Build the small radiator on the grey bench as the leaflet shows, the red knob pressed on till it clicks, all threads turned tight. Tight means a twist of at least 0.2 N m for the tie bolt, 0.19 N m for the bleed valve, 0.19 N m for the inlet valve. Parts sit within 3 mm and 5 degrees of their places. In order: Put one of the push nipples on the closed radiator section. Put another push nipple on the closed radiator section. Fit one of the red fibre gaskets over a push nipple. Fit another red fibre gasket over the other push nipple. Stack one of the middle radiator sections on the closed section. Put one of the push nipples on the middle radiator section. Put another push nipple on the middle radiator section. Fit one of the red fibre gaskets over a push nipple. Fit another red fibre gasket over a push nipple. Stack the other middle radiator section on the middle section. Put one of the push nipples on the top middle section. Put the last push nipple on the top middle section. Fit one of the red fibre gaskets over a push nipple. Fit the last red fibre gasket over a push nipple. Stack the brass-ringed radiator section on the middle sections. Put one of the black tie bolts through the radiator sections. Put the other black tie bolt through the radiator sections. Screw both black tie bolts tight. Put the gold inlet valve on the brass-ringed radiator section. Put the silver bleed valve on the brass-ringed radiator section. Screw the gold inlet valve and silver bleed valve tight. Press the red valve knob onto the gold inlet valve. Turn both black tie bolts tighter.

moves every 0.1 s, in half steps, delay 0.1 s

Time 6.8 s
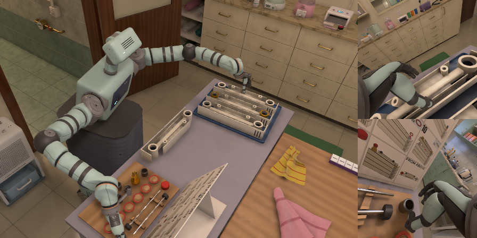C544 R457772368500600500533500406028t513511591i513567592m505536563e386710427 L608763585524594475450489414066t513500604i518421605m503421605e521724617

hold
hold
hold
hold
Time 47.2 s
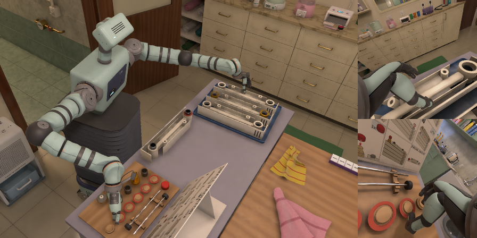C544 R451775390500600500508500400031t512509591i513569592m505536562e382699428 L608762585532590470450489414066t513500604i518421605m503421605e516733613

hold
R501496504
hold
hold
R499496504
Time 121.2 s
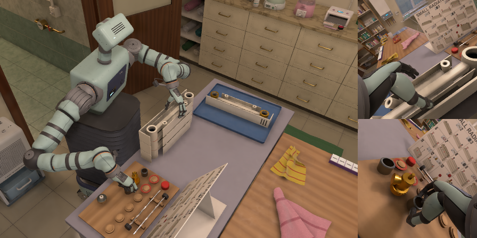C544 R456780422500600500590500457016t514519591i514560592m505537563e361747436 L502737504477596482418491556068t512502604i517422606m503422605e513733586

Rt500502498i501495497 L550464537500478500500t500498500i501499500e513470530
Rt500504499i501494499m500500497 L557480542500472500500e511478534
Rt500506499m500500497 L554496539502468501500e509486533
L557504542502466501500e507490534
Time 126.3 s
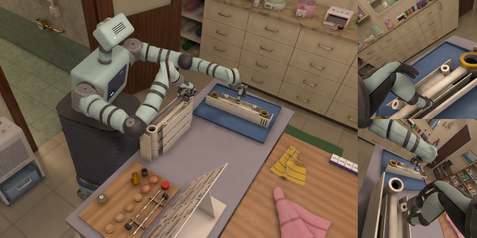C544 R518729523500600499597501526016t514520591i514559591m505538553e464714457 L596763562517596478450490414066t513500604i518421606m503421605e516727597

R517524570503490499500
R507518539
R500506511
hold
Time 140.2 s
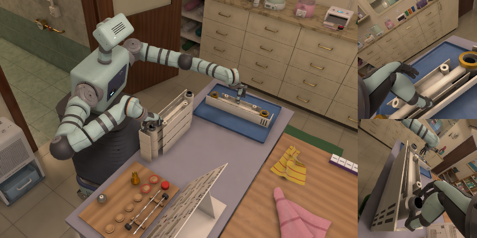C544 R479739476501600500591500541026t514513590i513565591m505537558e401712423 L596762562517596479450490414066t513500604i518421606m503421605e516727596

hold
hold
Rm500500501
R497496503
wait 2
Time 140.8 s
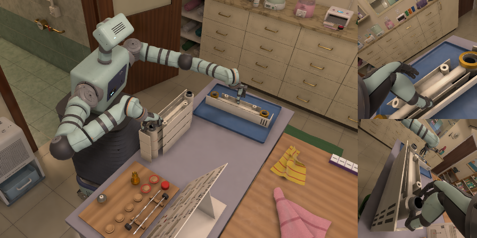C544 R479739476500600500591500541025t514513590i514565591m505537562e401712423 L596763562517596479450490414066t513500604i518421606m503421605e516727596

R499498504
hold
R497496501
R497486501
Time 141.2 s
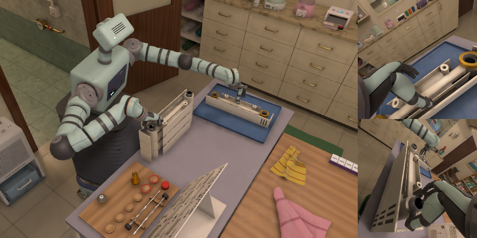C544 R479739476501600500591500541025t514513590i514565591m505537562e401712423 L596763562517596479450490414066t513500604i518421606m503421605e516727596

R497476501
R497468501
R497462497t499497500i499504500
R496470469500502500500
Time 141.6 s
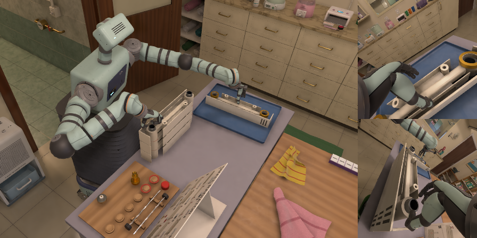C544 R479734476501600500591500541025t514513590i514565591m505537562e401711423 L596762562517596479450490414066t513500604i518421606m503421605e516727596

R494484434500506500500
R490506416500508500500
R490528411500508500500t500499500
R491542414498508499500e450476514
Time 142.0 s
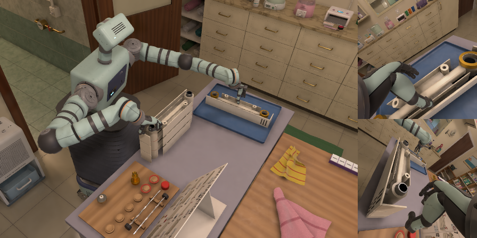C544 R478733461501600501593499537030t513510591i513569591m505537562e392705425 L596762562517596478450490414066t513500604i518421606m503421605e516727597

R489548417497506501500e464466517
R489556424499506502500e477460517
R489564430498508499500
R490572439498508499500
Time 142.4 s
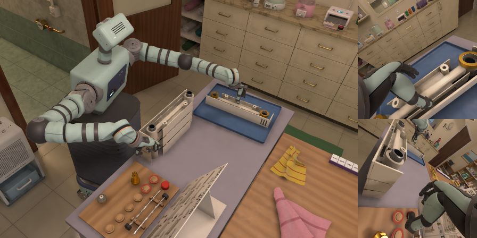C544 R477745442500600501595500532030t513510591i513569591m505537562e383696429 L596762562517596478450490414066t513500604i518421606m503421605e516727596

R491580448498506499500
R491584454498506499500
R491582461500508500500
R493572468e502572484
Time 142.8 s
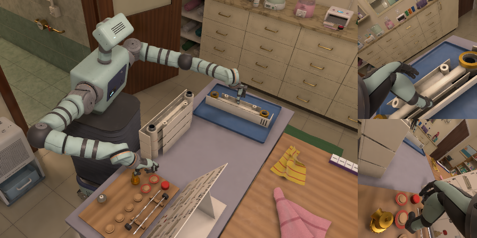C544 R476764430500600500596499527030t513510591i513569591m505537562e382701427 L596763562517596479450490414066t513500604i518421606m503421605e516727596

R494558475498504499500e502564488
R496530488
hold
hold
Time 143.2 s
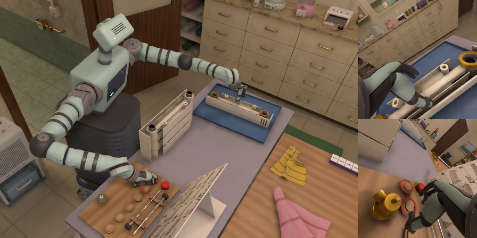C544 R475775425501600500597499525030t513510591i513569591m505537562e382712425 L596762561517596479450490414066t513500604i518421606m503421605e516727597

R497496503
R497498501
R497508501
R495518502
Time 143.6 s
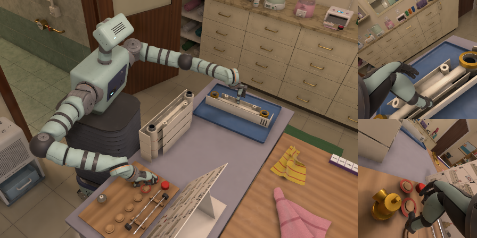C544 R475776425501600500597499525030t513510591i513569591m505537562e382712425 L595762562517596479450490414066t513500604i518421606m503421605e516727597

R495520502
R497518503
R499514504
R497508501
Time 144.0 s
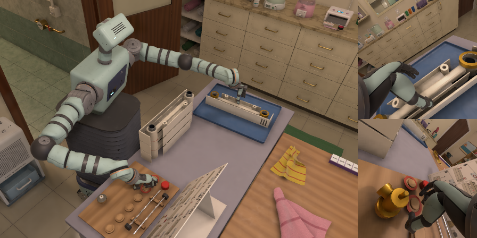C544 R475781426501600500597499525030t513510591i513569591m505537562e382716425 L595762562517596479450490414066t513500604i518421606m503421605e516727597

R497500501
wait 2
Rt500502500i500497500
Rt501505500i501495501
hold
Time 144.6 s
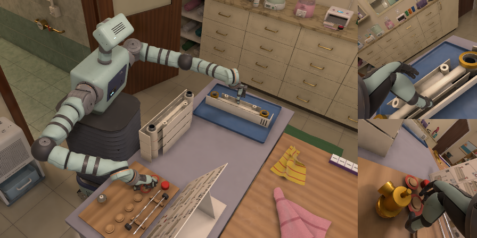C544 R475782426501600500597499525029t513511591i513568591m505537562e382717424 L596762562517596479450490414066t513500604i518421606m503421605e516727597

Rt501505500i501495500
Rt500501500i500498499
Rt499503499i500496498m500500498
Rt499504499i500495498m500500497
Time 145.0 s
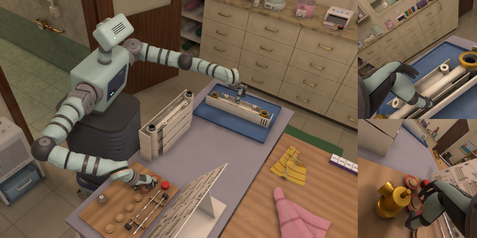C544 R475782426501600500597499525026t513512591i513566592m505537562e382717424 L595762562517596479450490414066t513500604i518421606m503421605e516727597

Rt500506499i501494499
Rm500500497
Rt500507499i501493498m500500497
Ri501492498
Rt500508498i501491497m500500497
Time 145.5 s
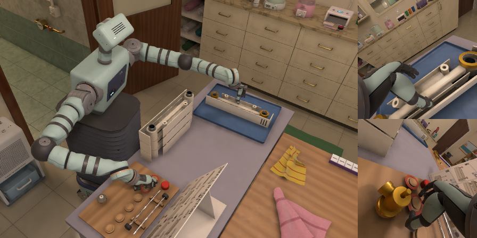C544 R475782426501600500597499524026t513513591i513566592m505537558e382717424 L595762562517596479450490414066t513500604i518421606m503421605e516727597

hold
R497492501
R497486503t500508498m500500498
R499482504
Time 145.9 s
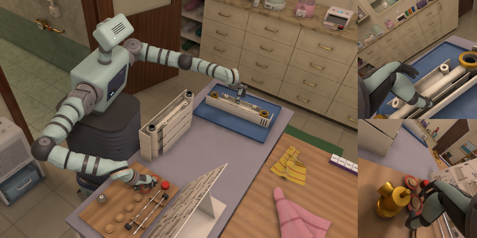C544 R475781425501600500597499525026t514513591i513566592m505537555e382717424 L595762562517596479450490414066t513500604i518421606m503421605e516727597

R499474502
R498462506m500501498
R503436520500498500500
R514412539
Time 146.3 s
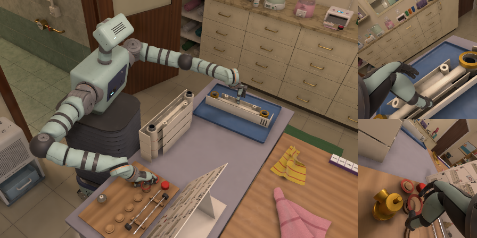C544 R475774426501600500597499525026t514513591i513566592m505538553e382713425 L596762562517596479450490414066t513500604i518421606m503421605e516727597

R525412556
R536422566500498500500
R546438572
R556452575500498500500
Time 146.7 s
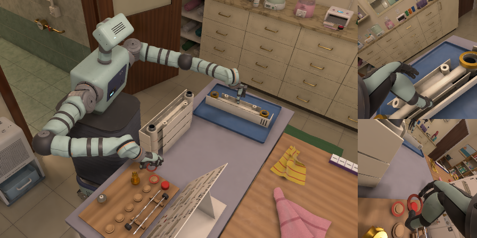C544 R482757439500600500597500526026t514513591i513566592m505538552e386709425 L595762562517596479450490414066t513500604i518421606m503421605e516727597

R561462579
R564466583501498498500
R563468584501496498500
R563470584
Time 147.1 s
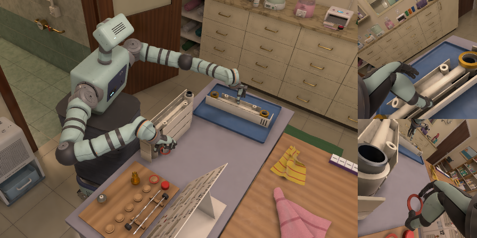C544 R496749456500600500596500528026t514513591i513566592m505538552e404720423 L596763561517596479450490414066t513500604i518421606m503421605e516727596

R559472585
R553470587501498498500
R548470592
R540470595501498498500
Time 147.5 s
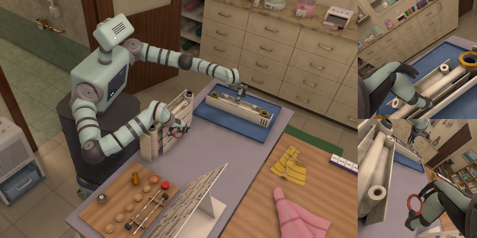C544 R510743475500600500596500529026t514513591i513566592m505538552e427722427 L596763562517596479450490414066t513500604i518421606m503421605e516727597

R530470600
R521472601500498500500
R512472602
R507472603501498498500
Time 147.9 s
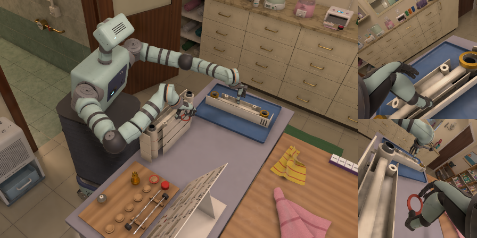C544 R517738497499600499595501530026t514513591i513566592m505538552e445717437 L596763562517596479450490414066t513500604i518421606m503421605e516727597

R505472604501496498500
R506472602e559482566
R505474604503498499500
R504478601503498499500
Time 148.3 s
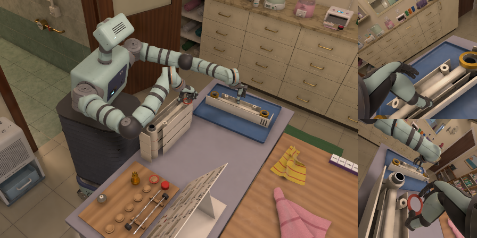C544 R519732520500600499595500532026t514513591i513566592m505538552e459711450 L596762562517596478450490414066t513500604i518421606m503421605e516727597

R505496587
R507516569501498498500
R503514537
hold
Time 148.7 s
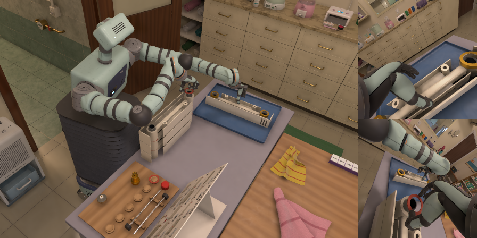C544 R521733538500600499594500533026t514513591i513566592m505538552e468708464 L596763562517596478450490414066t513500604i518421606m503421605e516727597

hold
hold
hold
hold
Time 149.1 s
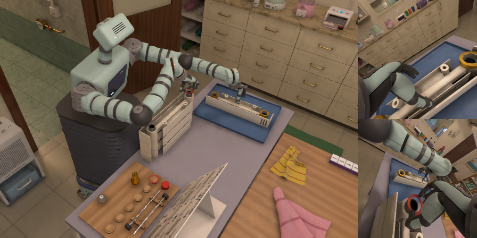C544 R521733538501600500594499533026t514513591i513566592m505538552e468708465 L596763562517596478450490414066t513500604i518421606m503421605e516727597

hold
R499498497
Rt499508498
R496496499
hold
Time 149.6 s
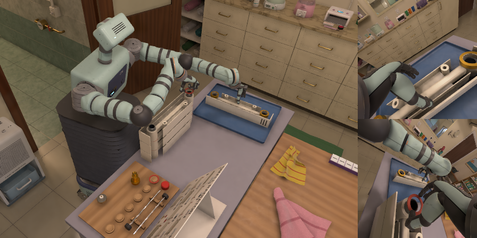C544 R521733538501600500594499533026t513513591i513566592m505538552e468709465 L596763562517596478450490414066t513500604i518421606m503421605e516727597

hold
R498508499
R500518500
R500518500
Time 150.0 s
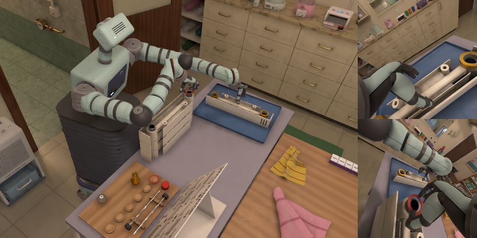C544 R521735538501600500594499533026t513513591i513566592m505538552e468709465 L596763562517596478450490414066t513500604i518421606m503421605e516727597

R498514499
R496512499
R496510499t499506499i501493499
Rt500501500i500499500
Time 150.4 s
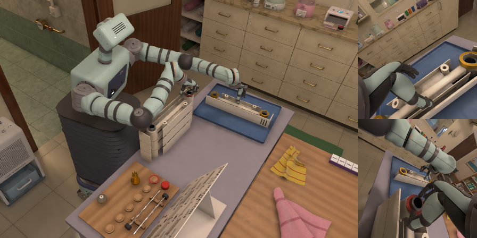C544 R521739538501600500594499533025t513514591i513564591m505538552e468712464 L596763562517596478450490414066t513500604i518421606m503421605e516727597

Rt501499500i500502500
Rt499498500i499503500
Rt500497500i499504500
Rt500497500i500504500m500499504
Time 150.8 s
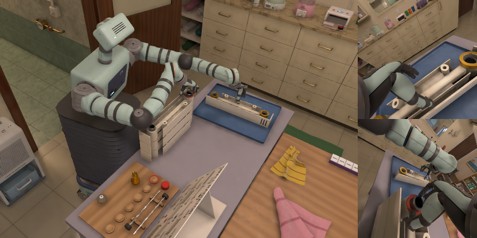C544 R521739538501600500594499533027t512513591i513566591m505538552e468712464 L596763562517596478450490414066t513500604i518421606m503421605e516727597

Rm500500505
Ri500501500m500500505
Rt500499500m500500505
Rm500500504
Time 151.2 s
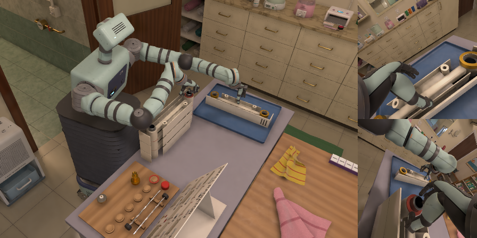C544 R521739538501600500594499533030t513510591i513569591m505538557e468712464 L596763562517596478450490414066t513500604i518421606m503421605e516727597

Rm500499504
hold
hold
R497488501m500500501
R497476501
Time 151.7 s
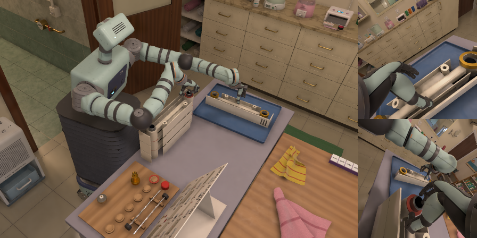C544 R521739538501600500594499533030t513510591i513569591m505537562e468712464 L596763562517596478450490414066t513500604i518421606m503421605e516727597

R498466499
R495462492
R481472459500502500500
R468486423500506500500e464506436
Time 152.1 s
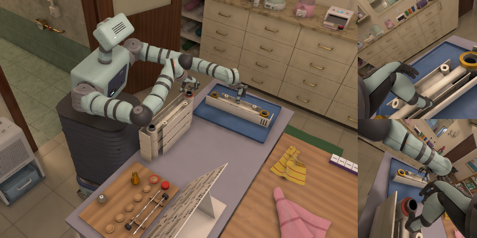C544 R521733537501600500594499533030t513510591i513569591m505537562e468708464 L596763562517596478450490414066t513500604i518421606m503421605e516727597

R462492405500508500500e453512425
R461492401499506502500
R463490404499506502500
R463492408499508502500
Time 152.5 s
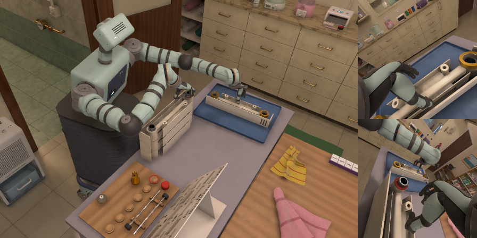C544 R514731518501600500596499529030t513510591i513569591m505537562e457709449 L596763562517596478450490414066t513500604i518421606m503421605e516727597

R463492408499508502500
R462492405499506502500
R463492404500506500500
R463492404500508500500e420512456
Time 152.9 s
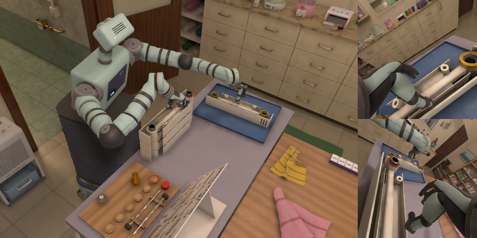C544 R506730498500600500597499524030t513510591i513569591m505537562e441709435 L596763562517596478450490414066t513500604i518421606m503421605e516727597

R462492405499508502500
R463498408497506501500
R464508411497506501500
R466520411499508502500
